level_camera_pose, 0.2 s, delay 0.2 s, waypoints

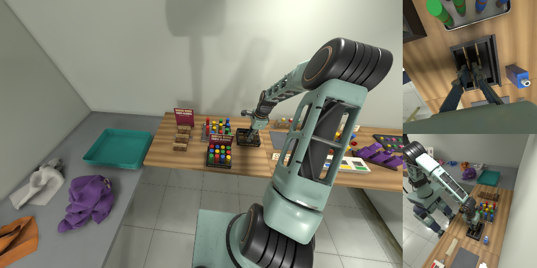R 291 632 517, -4 100 1, 10 0 99, 15. Base. Camera 679, 0 76 65, 100 0 0
R573658379496600501510500599015 B500500500

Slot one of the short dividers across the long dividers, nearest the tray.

R572652379496600502510499599015
